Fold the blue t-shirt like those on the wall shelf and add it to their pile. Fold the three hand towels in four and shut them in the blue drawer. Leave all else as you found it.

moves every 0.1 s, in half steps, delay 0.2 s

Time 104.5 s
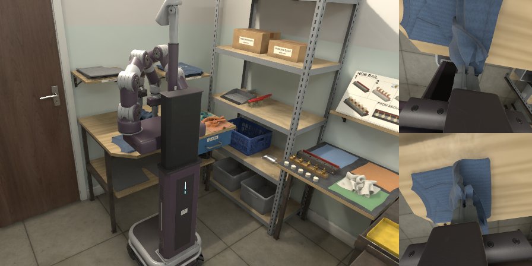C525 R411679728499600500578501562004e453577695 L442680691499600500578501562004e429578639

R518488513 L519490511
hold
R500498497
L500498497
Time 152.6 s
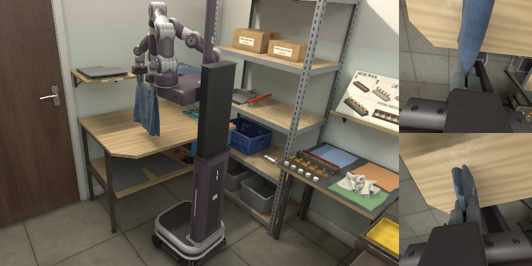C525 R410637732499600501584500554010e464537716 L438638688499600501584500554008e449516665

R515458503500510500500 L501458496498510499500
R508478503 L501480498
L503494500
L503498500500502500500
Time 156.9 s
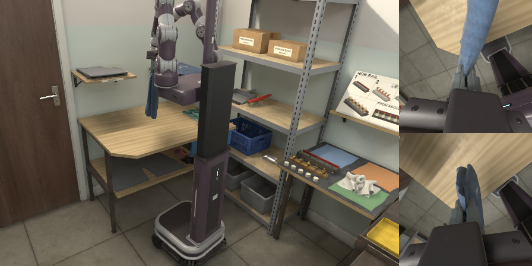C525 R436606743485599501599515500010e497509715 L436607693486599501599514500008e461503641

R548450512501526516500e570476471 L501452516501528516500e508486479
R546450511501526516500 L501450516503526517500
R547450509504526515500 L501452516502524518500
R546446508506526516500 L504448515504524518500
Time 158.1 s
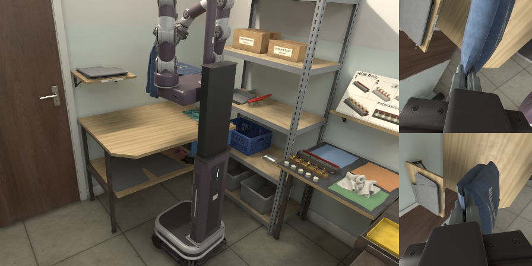C525 R464572748455585528573553456009e541502688 L438573705455585527573552456007e464501623

L498494503500502503500
hold
hold
hold
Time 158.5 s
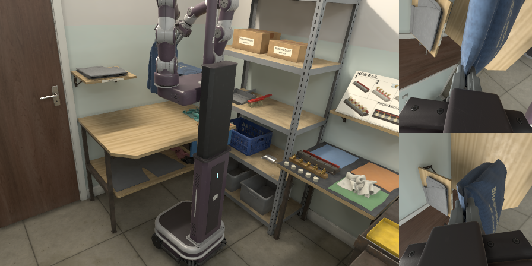C525 R466569748453583531569556455009e543503686 L439570706453583530569556455007e463501622

hold
L500500497
R498498499 L497500498
hold
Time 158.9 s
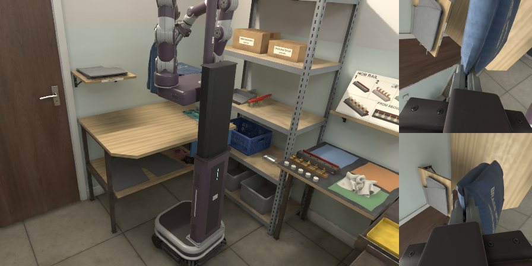C525 R466569749453583531569556455009e543503686 L438570706453583530569556455007e463501622

hold
hold
hold
hold
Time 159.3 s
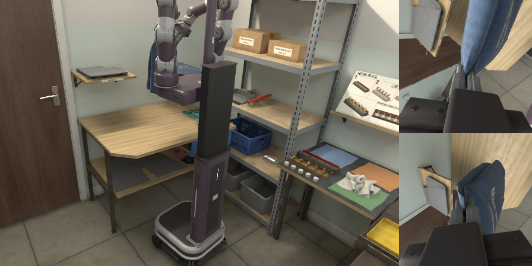C525 R466569749453583531569556455009e543503687 L438570706453583530569556455007e463501622

hold
B501499499
B504493496
B510483490
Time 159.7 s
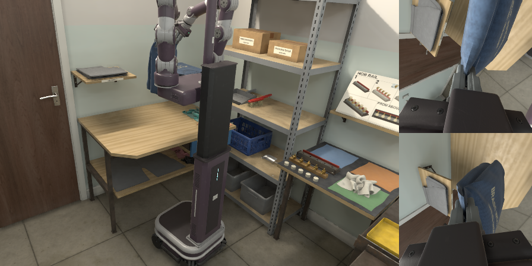C525 R466569749453583531569556455009e543503687 L438570706453583530569556455007e463501622

B515473484
B520465478
B525456473
B529449468
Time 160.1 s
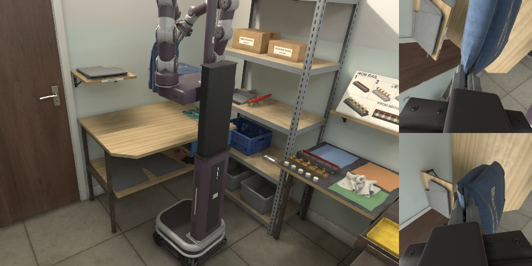C525 R471569757454583533568556453009e547503696 L442570715454583532568556453007e465501636

B531444466
B533442464
B534441463
B533440463
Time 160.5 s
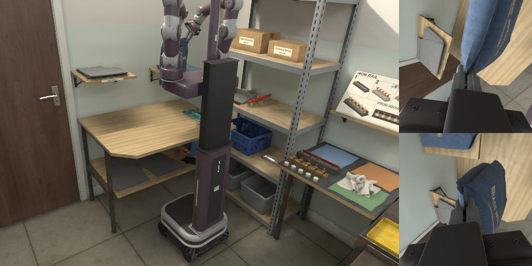C525 R488569786457583536563556446009e557503717 L454570747457583536563556446007e470501665

B532442464
B530447467
B527452470
B523459475
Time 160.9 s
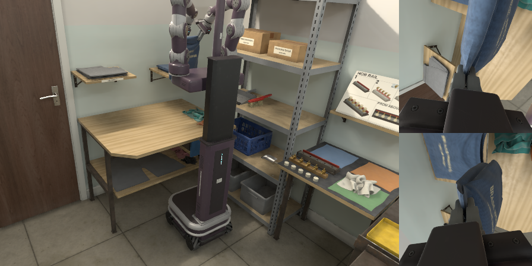C525 R509569815461583541557556440009e571503738 L472571780461583540557556440007e478501695

B519467480
B514477486
B508487492
L494498491
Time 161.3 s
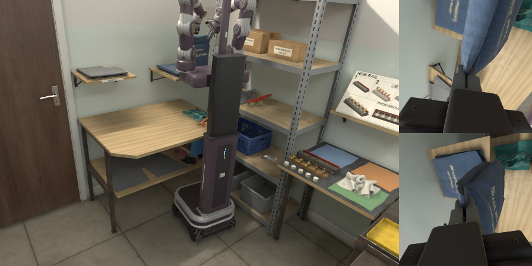C525 R525570833464583543553556436009e580503750 L486571800464583543553556436007e485501713

hold
hold
hold
hold
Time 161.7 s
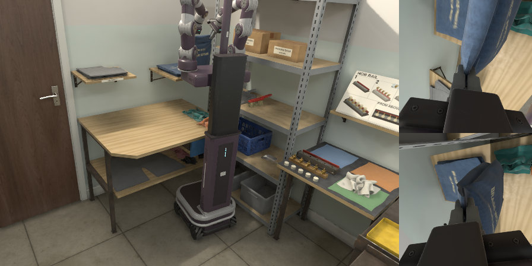C525 R526569834465583544552556436009e581503751 L487570801464583543552556436007e485501714

hold
hold
hold
hold
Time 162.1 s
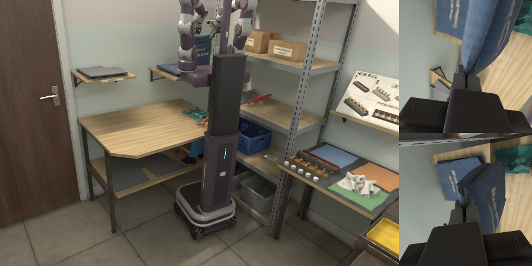C525 R527569834465583544552556436009e581503751 L487570802464583543552556436007e486501715

hold
hold
hold
hold
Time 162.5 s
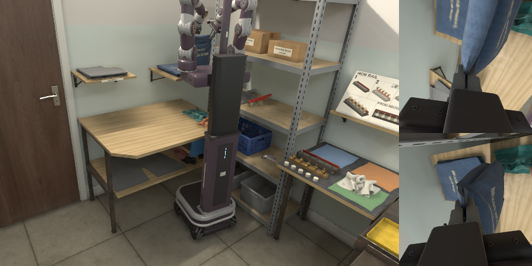C525 R527569834465583544552556436009e581503751 L487570802464583543552556436007e485501715

hold
hold
hold
hold
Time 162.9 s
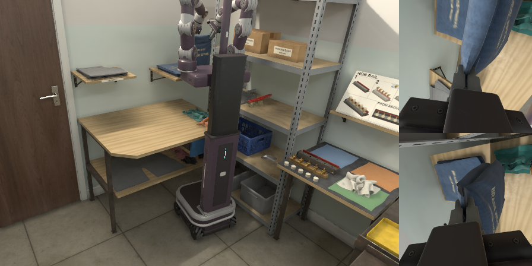C525 R527569834465583544552556436009e581503751 L487570802464583543552556436007e485501715

hold
hold
hold
hold
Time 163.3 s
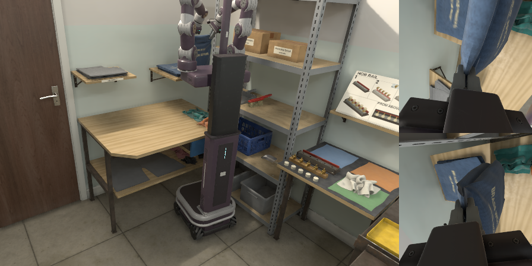C525 R527569834465583544552556436009e581503751 L487570802464583543552556436007e485501715

R499498502 L499498502
R492496511 L492496511
R483494524 L483494524
R472492539 L472492539500502500500
R467492550500502500500 L464490550
R464492553 L462490554
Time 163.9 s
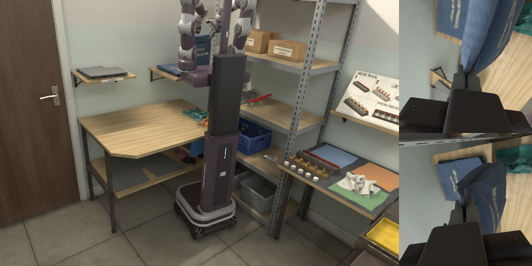C525 R524569837465583543552556435009e578502757 L485570805465583543552556436007e487501718

R464494553 L463494552502502501500
R465500549 L462500549
R465508546 L463508548
R463516545 L463516545500500500500
